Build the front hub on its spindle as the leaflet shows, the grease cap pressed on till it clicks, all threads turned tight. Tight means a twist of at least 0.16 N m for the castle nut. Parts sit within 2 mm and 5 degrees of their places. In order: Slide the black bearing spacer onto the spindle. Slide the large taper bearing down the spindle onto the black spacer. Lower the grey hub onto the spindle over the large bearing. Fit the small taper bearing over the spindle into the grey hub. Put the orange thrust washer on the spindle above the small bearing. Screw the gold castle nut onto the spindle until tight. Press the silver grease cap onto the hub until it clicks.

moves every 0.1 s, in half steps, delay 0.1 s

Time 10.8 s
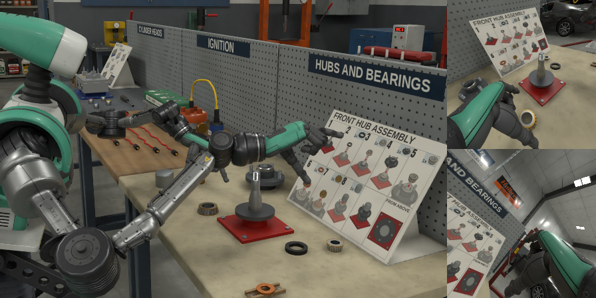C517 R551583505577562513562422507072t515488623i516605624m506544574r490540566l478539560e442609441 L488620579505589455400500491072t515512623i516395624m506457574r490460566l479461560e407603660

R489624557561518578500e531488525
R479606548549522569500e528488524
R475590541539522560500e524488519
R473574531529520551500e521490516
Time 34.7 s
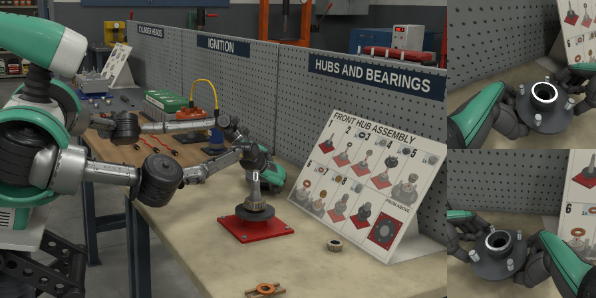C517 R535639616490584553599501517029t513518624i513579625m506544573r490540565l479539558e462599518 L531640641510584447402500481031t512485624i513420625m506457573r490460565l479461559e419604652

R489434498502502499500t504508499i502491499m500500497r500500497l501501498e521462471 L501436474499506498500t506479496i504521497m500500497r500500497l501499497
R484416485501504497500t505500501i501499500m500500497l501501498e525458457 L497418458499508498500t507486498i503513498m500500497r500500497
R478410470501506497500t506497502i501502501m500500497r500500497l501501498e523468447 L494410443499512498500t507501501i502503500m500500497l500500498
R475408460502508499500t507497501i501503501m500500497r500500497l500500498e519474442 L495410434500514500500t507504502i501500501m500500497r500500497l500500498
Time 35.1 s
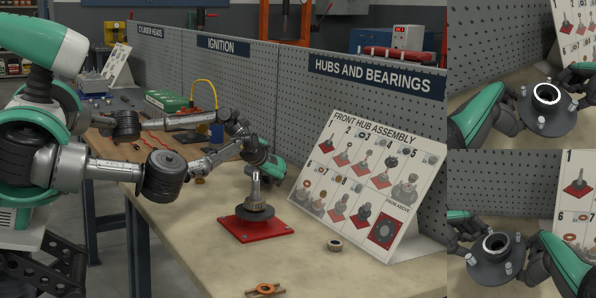C517 R534632613492584553599501514018t508525622i514571624m506543569r490540561l479540555e466595512 L531632639509584446401500483012t508471621i515431624m506457569r490460561l479460555e419601653

R475406456502510499500t507497501i501503501r500501498e517474443 L496410431500514500500t507506502i501499501m500500497l500500498
R477408455502510499500t508503501i501497500e513472448 L495410429500514500500t507505502i501498501r500499498l500499498
R476410451502512499500t508498501i501500500m500500502r500501501l500500501e511476453 L493410428499516498500t508505501i501497500m500499499r500498500l500499500
R474412446502514499500m500500503r500501502l500500502e506482453 L492414422499518498500t508504501i501497500m500499501r500499501l500500501
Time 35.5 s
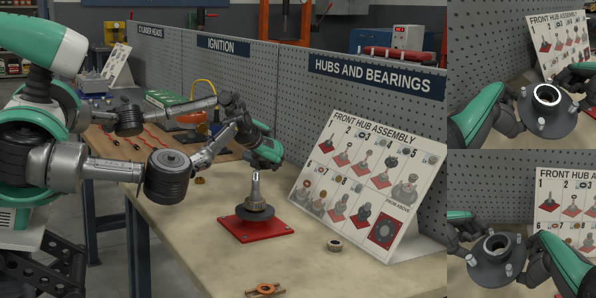C517 R531616603496584554600500507025t506520623i514575625m506543566r490541559l479540553e469590500 L530617628504584446400499491019t507477623i515428625m506457566r490460559l479460553e422596652

R472418440500516500500t509498501i501501500m500500504r500500503l500500503 L490422416499518498500t508504501i501497500m500500503r500500502l501500502
R471426434500516500500i501501500l500499502 L491428412500518500500t508503501m500500504r500500503l501501503
R469436428500518500500m500500502r500500502l500499502 L491438407500518500500t509494501i501504500r500500503
R470446424502520499500t510500501m500500502r500500502 L491446401500520500500m500500503l500501502
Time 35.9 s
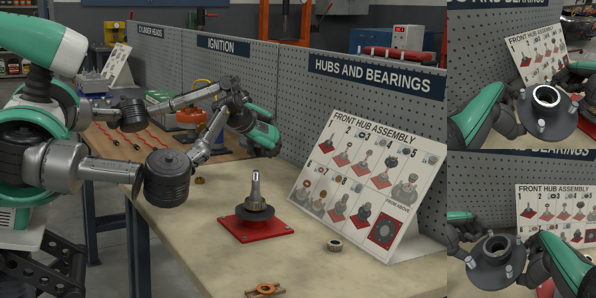C517 R528603590502584554600500496029t505517623i514577625m506543570r490541562l479540556e470588488 L529604615498584446400500503028t506482623i514423625m506456568r490459561l479460555e427591649

R468456420500520500500 L489456395499522498500r500501502l500500502
R468464418500520500500l501500501e490488438 L488464393499522498500t510495501i501504500
R467472416500522500500m500500501e487490435 L488472392500522500500m500500501
R469478416502522499500r500500501e483494436 L488478392500522500500m500500501
